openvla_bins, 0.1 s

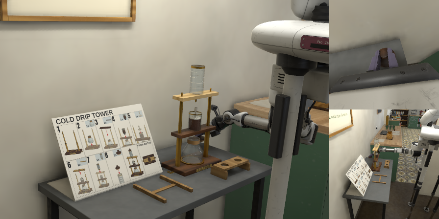R 170 120 2065, -60 39 70, 71 -14 69, 20. Base. Camera 679, 5 -97 -24

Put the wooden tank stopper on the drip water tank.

132 111 123 128 128 128 1 128 128 128
